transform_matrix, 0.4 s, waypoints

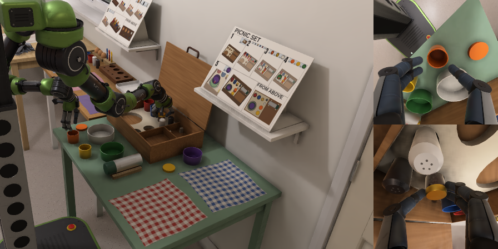R 688 161 65, 20 43 -88, -86 50 5, 37, tips 0 -28 145, 12 26 147, -12 26 147. L 208 186 99, 0 0 -100, 70 71 0, 50, tips 0 34 145, 12 -33 146, -12 -33 146. Base. Camera -219 -1369 1027, 50 71 -49, 84 -53 9
right matrix: -0.462 -0.865 0.197 0.688 -0.752 0.500 0.431 0.161 -0.471 0.051 -0.881 0.065; gripper: 0.037; thumb: 0.000 -0.028 0.145; index: 0.012 0.026 0.147; middle: -0.012 0.026 0.147
left matrix: -0.709 0.705 -0.003 0.208 0.705 0.709 -0.003 0.186 0.000 -0.005 -1.000 0.099; gripper: 0.050; thumb: 0.000 0.034 0.145; index: 0.012 -0.033 0.146; middle: -0.012 -0.033 0.146
base: 0.000 0.000 0.000

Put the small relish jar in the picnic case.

right matrix: -0.463 -0.865 0.195 0.688 -0.752 0.500 0.430 0.161 -0.469 0.052 -0.882 0.063; gripper: 0.047; thumb: 0.000 -0.032 0.145; index: 0.012 0.032 0.147; middle: -0.012 0.031 0.147
left matrix: -0.709 0.705 -0.003 0.208 0.705 0.709 -0.003 0.186 0.000 -0.004 -1.000 0.099
